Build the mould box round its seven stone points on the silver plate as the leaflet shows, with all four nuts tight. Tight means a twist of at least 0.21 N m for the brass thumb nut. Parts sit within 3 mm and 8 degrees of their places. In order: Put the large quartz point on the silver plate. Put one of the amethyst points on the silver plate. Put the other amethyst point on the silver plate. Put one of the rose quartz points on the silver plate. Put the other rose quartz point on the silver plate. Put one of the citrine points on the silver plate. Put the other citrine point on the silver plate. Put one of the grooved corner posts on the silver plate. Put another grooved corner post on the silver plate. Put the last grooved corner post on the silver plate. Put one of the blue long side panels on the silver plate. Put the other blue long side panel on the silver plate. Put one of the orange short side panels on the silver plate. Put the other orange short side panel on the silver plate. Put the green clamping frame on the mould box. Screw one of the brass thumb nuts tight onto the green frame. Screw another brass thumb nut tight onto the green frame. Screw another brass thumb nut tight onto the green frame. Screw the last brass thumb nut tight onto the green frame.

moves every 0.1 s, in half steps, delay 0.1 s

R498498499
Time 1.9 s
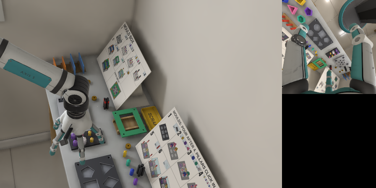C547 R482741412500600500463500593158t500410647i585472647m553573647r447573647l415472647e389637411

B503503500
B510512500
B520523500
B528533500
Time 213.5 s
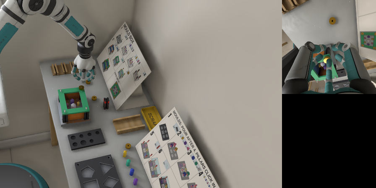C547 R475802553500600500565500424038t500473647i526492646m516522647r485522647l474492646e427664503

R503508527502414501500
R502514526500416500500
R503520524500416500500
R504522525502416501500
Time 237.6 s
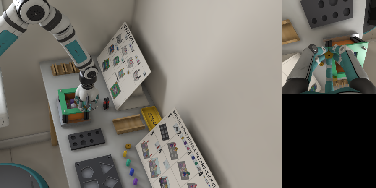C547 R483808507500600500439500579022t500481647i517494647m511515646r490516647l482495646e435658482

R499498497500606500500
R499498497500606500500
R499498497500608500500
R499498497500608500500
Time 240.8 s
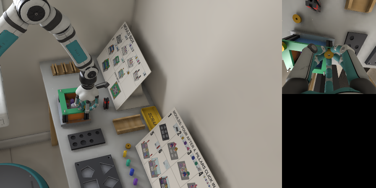C547 R483808507500600500465500406026t500479647i520494647m512517647r488517647l480493646e436658483

R499498497500396500500t500496500i505497499m503503500l495499500
R499498497499396502500l497499500
R499498497500396500500i502499500
R499498497502398501500
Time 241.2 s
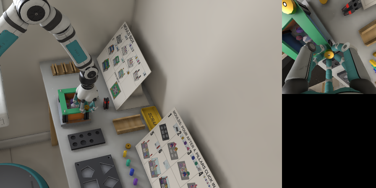C547 R483808507500600499541499409034t500474647i524492646m514520646r485520647l476492646e436658483

R499498497502398501500i500501500
R499498497500396500500
R499498497500396500500
R498498499500396500500
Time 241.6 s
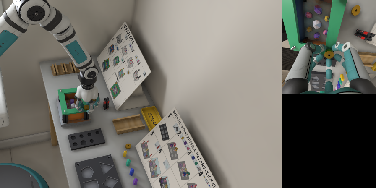C547 R483808507500600500596500474035t500474647i525492646m515520646r485520647l476492646e436658483

R499498497500398500500
R499498497500398500500
R499498497500396500500
R498498499500396500500
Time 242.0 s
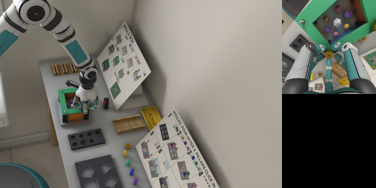C547 R483808507500600500592500540035t500474647i525492646m515520646r485520647l476492646e436658483

R498498499500396500500
R499498497500396500500
R499498497500398500500
R499498497500398500500
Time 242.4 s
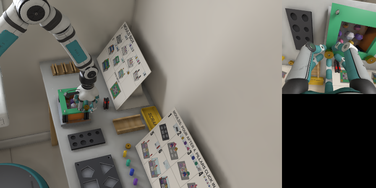C547 R483808507500600500536500593035t500474647i525492646m515520646r485520647l476492646e435658483

R499500497500396500500
R499500497500396500500
R499498497500398500500
R499498497500398500500
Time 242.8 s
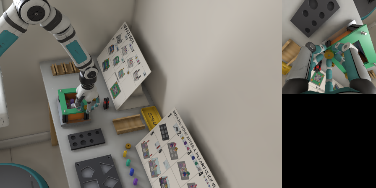C547 R483808507500600500461500592035t500474647i525492646m515520646r485520647l476492646e436658483

R499498497500396500500
R499498497500396500500
R498498499500396500500
R498498499502396501500
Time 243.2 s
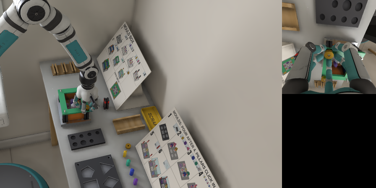C547 R483808507500600499407500538035t500474647i525492646m515520646r485520647l476492646e436658483

R499498497502398501500
R500498496500424500500
R499498497500466500500
hold
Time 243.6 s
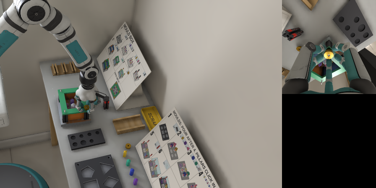C547 R483808507500600500403500476035t500474647i525492646m515520646r485520647l476492646e436658483

R499498497501500498500
hold
Rt500501499r501499499
Rt500505499i497501500m498497500r503496499l503501500
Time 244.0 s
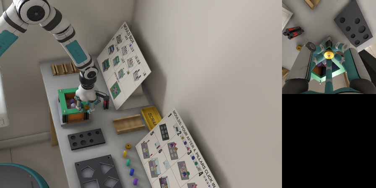C547 R483808507500600500403500475035t500474647i525492646m515520646r485520647l476492646e436658483

Rt500506500i496501500m497496500r503496500l504502500
R496498498500502500500i496501500
R496498498500504500500t500504500i495501500m497496500r503496500l504502500
R499498497500516500500t500501500i495501500m497496500r503496500l504501500
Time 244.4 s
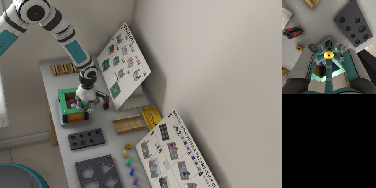C547 R483808507500600500403500476026t500479647i521493646m512517647r488517647l479493646e435658483

R499500497500534500500i495501500m499500500r503496500l504501500
R499500497500560500500i495502500m500500499r500500499l500499500
R499500497500586500500t500505498i496502498m496495497r503495497l505501498
R499500497500602500500t500509496i491503494m492490494r506491494l510503495
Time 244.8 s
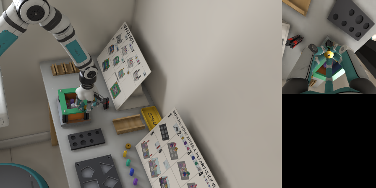C547 R483808507500600500402500519025t500480647i518494648m512516647r489516647l480494647e435658483

R499500497500606500500t500512494i487505492m490486492r509487492l514505492
R499498497500606500500i487504492m491487492r509487492
R499498497500606500500i488504493
R499498497500608500500t500510495
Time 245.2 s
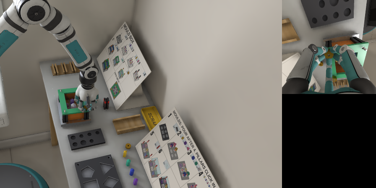C547 R483808507500600499445500584022t500481647i517494646m512515647r490515647l482494646e436658483

R499498497501608498500
R499498497501606498500
R499498497500606500500
R499498497500606500500
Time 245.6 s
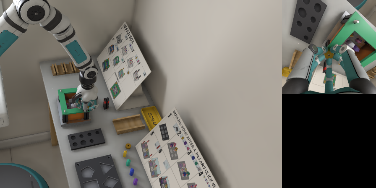C547 R483808507500600500513500599022t500481647i518494646m512515647r490515647l482494646e436658483

R499498497500606500500
R497498496500608500500
R497498496500608500500
R497498496500606500500m490489492r507487492l512505493
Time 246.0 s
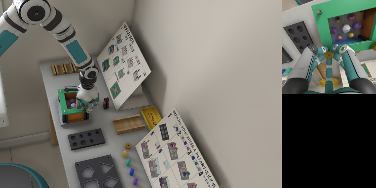C547 R483808507500600499580500559022t500481647i518494646m512515647r490515647l482494646e436658483

R497498496500606500500
R497498496500608500500
R497498496500608500500
R497498496500606500500
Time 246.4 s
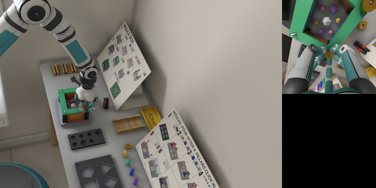C547 R483808507500600500596500473022t500481647i518494646m512515647r490515646l482494646e436658483

R497498496501606498500
R499498497501608498500
R499498497500608500500i487504493m491488493l511506494
R499498497500606500500
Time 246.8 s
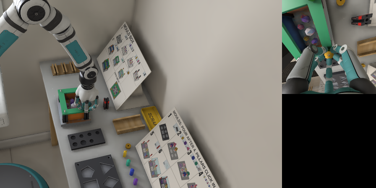C547 R483808507500600500556500417022t500481647i518494646m512515647r490515646l482494646e436658483

R499498497500606500500
R499498497500606500500
R499498497500606500500
R499498497501608498500
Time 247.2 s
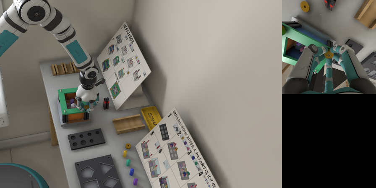C547 R483808507500600500480500402022t500481647i518494646m512515647r490515646l482494646e436658483

R499498497501608498500
R499498497500578500500
R499498497500536500500
hold
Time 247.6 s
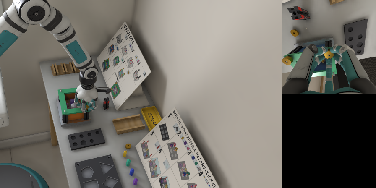C547 R483808507500600500424500435022t500481647i517494646m512515647r490515646l482494646e436658483

hold
Ri488504494m491489493r507488493
R499498497500498500500t500505498i494502497m495495497r503494497l505503497
R499498497500496500500t500499500i500499500m500499500r501500500l500500501
R499498497500488500500i501500500m501500500r500501500l499500500
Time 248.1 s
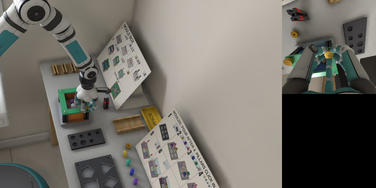C547 R483808507500600500424500435022t500481647i518494646m512515647r489515647l482494646e436658483

R499500497500476500500m501500500r500501500
R499500497500444500500t500499499i501500499m501501499r500501499l499500499
R499500497500414500500r499501499l499500499
R499498497502400501500t500495500i505497500m503504500r497504500l495499500
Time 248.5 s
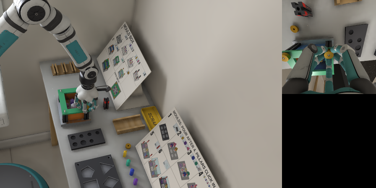C547 R483808507500600500441500420026t500479647i519494646m513516647r488517647l480493647e436659483

R498498499502396501500i505497500r497505500
R499498497500396500500r497504500l497499500
R499498497500396500500t500499500i502499500r499501500l499500500
R499498497500396500500m500501500
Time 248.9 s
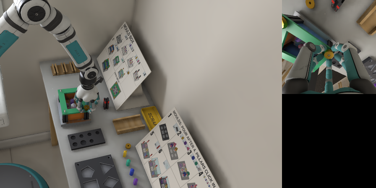C547 R483808507500600500513500401035t500475647i524492646m515520647r485521647l476492647e436659483

R499498497500396500500
R498498499502396501500
R498498499502396501500
R499498497500398500500
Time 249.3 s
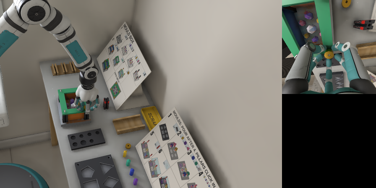C547 R483808507500600500580500439035t500475647i525492646m515520647r485521647l476492646e436659483

R499498497500398500500
R499498497500396500500
R499498497500396500500
R499498497500396500500
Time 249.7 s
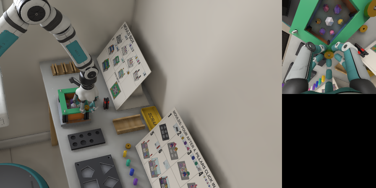C547 R483808507500600500597500522035t500475647i525492646m515521647r485521647l476492646e436659483

R499498497500396500500
R499498497500396500500
R499498497500398500500
R499498497500398500500
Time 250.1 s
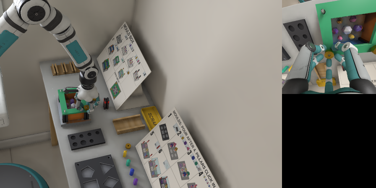C547 R483808507500600500561500579035t500475647i525492646m515521647r485521647l476492646e436658483

R498498499500396500500
R498498499500396500500
R499500497500396500500
R499500497500396500500
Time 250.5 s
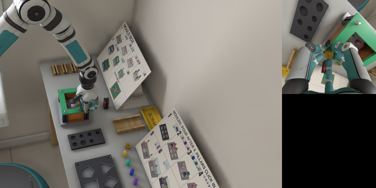C547 R483808508500600500488500599035t500475647i525492646m515521647r485521647l476492646e436658483

R499498497500396500500
R499498497500396500500
R497498496500398500500
R497498496500398500500
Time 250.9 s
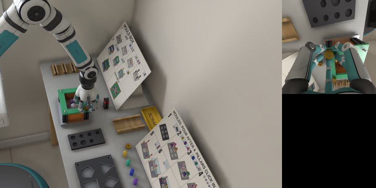C547 R483808507500600500416500554035t500475647i525492646m515521647r485521647l476492646e436658483

R499498497500428500500
R499498497502470501500
hold
R499498497500500500500
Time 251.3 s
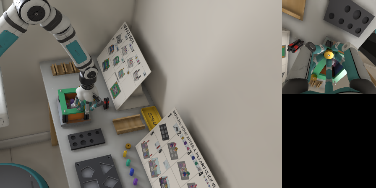C547 R483808507500600500401500515035t500475647i525492646m515521647r485521647l476492646e436658483

hold
hold
Rt500501500m499499499
Rt500504500i497501501m497496500r503497500l504501500
R499498497500504500500t500505500m497496500r503496500
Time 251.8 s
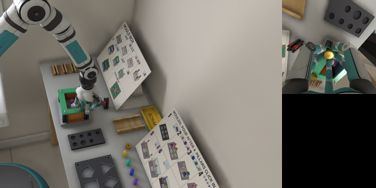C547 R483808507500600500401500515035t500475647i525492646m515520647r485521647l476492646e436658483

R498498499500508500500t500505500i496502500m497496500r503496500l505501500
R498498499500522500500t500505500i495502500m497495500r503495500l505501500
R499498497500542500500t500501500i494502500m497495500r503496500l505502500
R499498497500568500500m499499500r500499500l505502500
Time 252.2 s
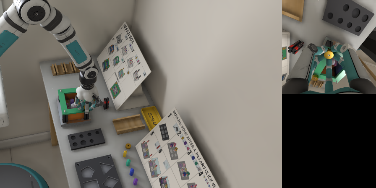C547 R483808507500600500403500523026t500479647i521493647m512516647r488517647l480493647e436658483

R499500497501592498500t500500499i494502499l500500499
R499500497501602498500t500508496i492503495m493493495r505491495l509502495
R499500497500604500500t500513494i485506491m488486491r510484491l516504491
R499498497500604500500t500517492i479507486m485480486r514479486l523507487
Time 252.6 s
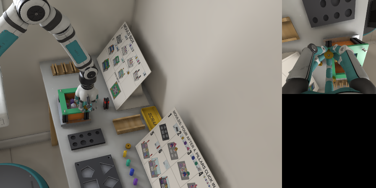C547 R482808507500600500442500582023t500480646i517494647m511515647r489517647l481494647e436658483

R499498497500604500500m487481486
R499498497500604500500t500515492l522506487
R499498497500604500500
R499498497500604500500i481509488r511479487
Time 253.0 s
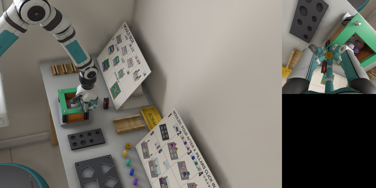C547 R483808507500600500507500600021t500482646i516493646m511514647r491516647l482495647e436659483

R500498496500604500500
R500498496500604500500
R500498496500604500500
R498498495501604498500
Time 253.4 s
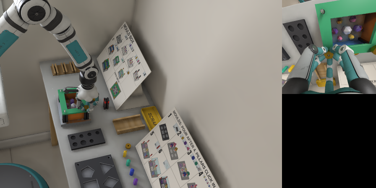C547 R483809508500600499581501558021t500482646i517493646m511514647r491516647l482495647e436659483

R497498496501604498500m486482486r510479486l521505487
R497498496502604501500
R497498496502604501500
R497498496500606500500
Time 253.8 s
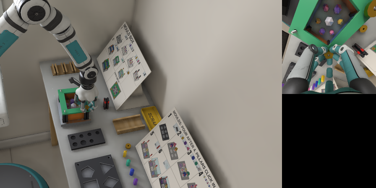C547 R483809508500600500600500493021t500482646i517493646m511514647r491516647l482495646e436659483

R497496496500604500500
R497496496500604500500i481510487r509478486l522504487
R497498496500604500500
R497498496500604500500
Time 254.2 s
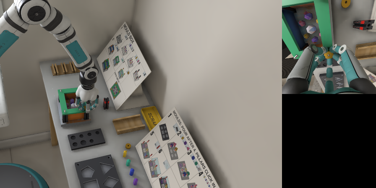C547 R483809507500600500566500425021t500481647i517493646m511513647r491516647l482495646e436659483

R497496496500606500500
R497496496500606500500i482511488r508478486
R496496498500602500500
R499496497500590500500t500516491i483514488m483485486r507477486l522501487
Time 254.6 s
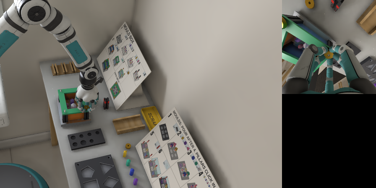C547 R483809507500600500484500401021t500481647i517491647m513512647r492517647l482497646e436659483

R499496497500578500500i483516488m481486487r506476487l522499488
R499496497500572500500i484518488m479487487r506477487l522495488
R499496497500566500500
R499496497500544500500i484520488m478489487r505477487l523492488
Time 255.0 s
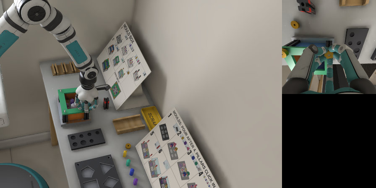C547 R483809507500600500438500422021t500482646i516489647m515510646r492516646l482499646e436659483

hold
Rt501516491i485520487m476490486l524490487
Rt501516491i482513487r504477487l524489488
Rt501516491m475491486l524488487
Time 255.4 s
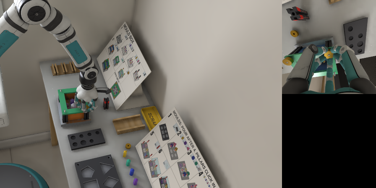C547 R483809507500600500425500434020t500481647i518496647m515510647r492516646l482499646e436659483

hold
hold
R501494498t501517491i482511488m474492487
hold
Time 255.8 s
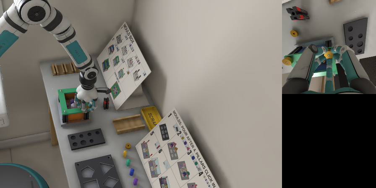C547 R483809507500600500425500434020t500481647i518496647m514510646r491515646l482498646e436659483

Rt501517491i481510488m474492486
hold
Rt501517490i481509488r506479487l525490487
Rt501509496i490505495m488494494r504489495l513497494
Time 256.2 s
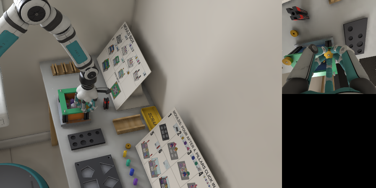C547 R483809507499600500425499434020t500481647i518496647m513511647r491514646l482498646e436659483

Rt500501500i500501500m500499500r501500500l501500500
Rt500499500i501500500m501500500r500501500l499500500
Rm500501500
Rt500499499i501500499m499501499r499499499l500498499
Rt500499499m499501499r499499499l500498499
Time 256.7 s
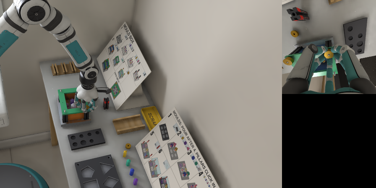C547 R483808507500600500424500435025t500479647i520495647m515512648r490517647l479499647e436658483

Rt500495500i505499500m502505499r496502499l496496500
Rt500493500i506497500m503510499r493505499l493494500
Rt500495500m502510499r493506499l494494500
Ri503497500m500506500r497504500l497496500
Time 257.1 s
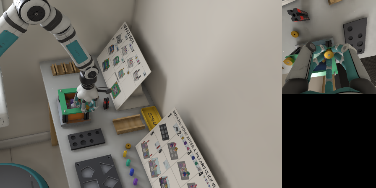C547 R483808507500600500424500435034t500474647i524494647m517518646r486520646l475494646e436658483

Rr499501501l500499500
Rl501500500
R499486497
R498466499501496498500
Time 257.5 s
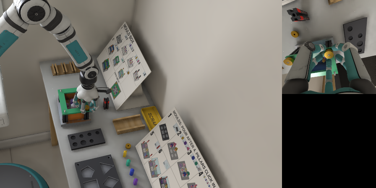C547 R483807507500600500424500435039t500473647i526492647m516522646r484522647l474492646e435658482

R501456510501480498500
R504464530500452500500
R509478546499430502500
R512490552500418500500
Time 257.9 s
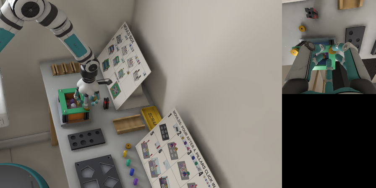C547 R484800514500600500449500414039t500473647i526492647m516522646r484522647l474492646e432655483

R514498553500416500500
R512500552500416500500
R512504552502416501500
R510512553502416501500
